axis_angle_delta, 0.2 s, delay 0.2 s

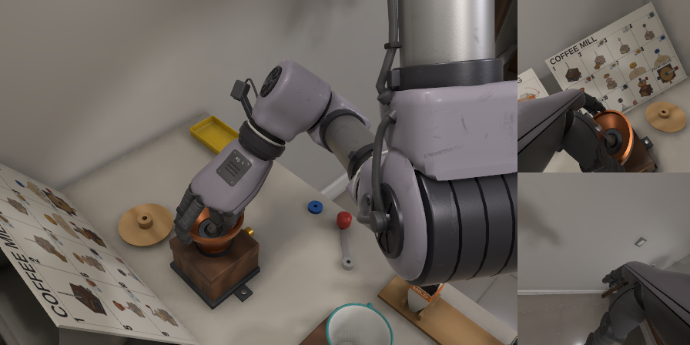R 487 -386 1169, 0 0 -100, 100 0 0, 96, tips 15 -12 123, 26 105 124, 5 106 125, -16 106 122, -40 102 103. L 98 380 903, 14 10 -99, 60 -80 0, 90, tips 15 4 125, 25 -100 125, 5 -101 125, -12 -43 56, -28 -40 51. Base. Camera -375 383 1455, 70 -11 -70, -13 -99 2

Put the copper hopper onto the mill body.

right position: 0.0 0.0 0.0
left position: 0.0 0.0 0.1; rotation: -0.43 -0.90 -0.09 0.1; gripper: 9.6; thumb: 0.0 0.7 -0.1; index: 0.0 -0.5 -0.1; middle: 0.0 -0.5 0.0; ring: 0.0 0.1 0.1; little: 0.0 0.1 0.1
